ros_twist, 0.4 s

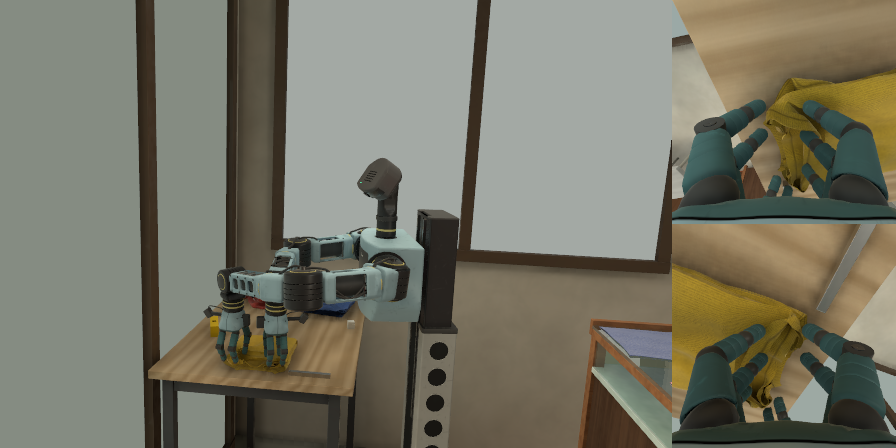R 378 163 838, 1 -6 -100, -20 98 -7, 37, tips 19 -27 131, 19 27 131, -19 27 131, -19 -27 131. L 493 144 839, -2 -6 -100, -35 -94 6, 38, tips 18 27 131, 19 -27 131, -19 -27 131, -19 27 131. Base. Camera 309 1558 1450, -6 -99 -16, -100 6 4

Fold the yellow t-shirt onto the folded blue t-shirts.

right_twist: {linear: {x: 0.000, y: -0.001, z: -0.010}, angular: {x: 0.00, y: 0.00, z: 0.00}}
right_gripper: {position: 0.037}
right_thumb: {thumb_x: 0.000, thumb_y: 0.000, thumb_z: 0.000}
right_index: {index_x: 0.000, index_y: 0.000, index_z: 0.000}
right_middle: {middle_x: 0.000, middle_y: 0.000, middle_z: 0.000}
right_ring: {ring_x: 0.000, ring_y: 0.000, ring_z: 0.000}
left_twist: {linear: {x: 0.000, y: -0.001, z: -0.012}, angular: {x: 0.00, y: 0.00, z: 0.00}}
left_gripper: {position: 0.037}
left_thumb: {thumb_x: 0.000, thumb_y: 0.000, thumb_z: 0.000}
left_index: {index_x: 0.000, index_y: 0.000, index_z: 0.000}
left_middle: {middle_x: 0.000, middle_y: 0.000, middle_z: 0.000}
left_ring: {ring_x: 0.000, ring_y: 0.000, ring_z: 0.000}
cmd_vel: {linear: {x: 0.000, y: 0.000}, angular: {z: 0.000}}
